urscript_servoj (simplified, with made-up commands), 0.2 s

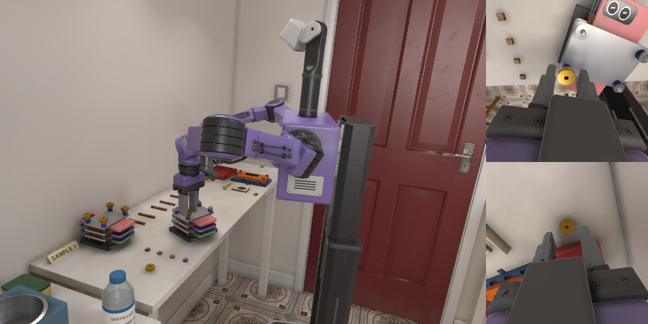R joints 115 73 48 96 -60 -86 -17, 485 -438 54, 0 0 -100, 88 -48 1, 40. L joints 117 52 58 126 -57 -86 65, 403 175 106, 0 0 -100, -46 -89 0, 34. Torso joints 738. Base. Camera 123 1192 566, 11 -96 -27, -99 -13 6
right: servoj([2.0147, 1.2761, 0.8452, 1.6794, -1.0435, -1.4955, -0.2896])
right: rq_move(148)
left: servoj([2.0490, 0.9086, 1.0102, 2.1904, -0.9921, -1.5089, 1.1420])
left: rq_move(162)
set_torso([0.738])
set_base([0.000, 0.000, 0.0000])

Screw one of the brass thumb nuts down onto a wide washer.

right: servoj([2.0144, 1.2764, 0.8452, 1.6798, -1.0441, -1.4947, -0.2895])
left: servoj([2.1324, 0.8708, 0.9193, 2.1888, -0.9766, -1.4365, 1.7316])
set_base([0.000, 0.000, 0.0002])
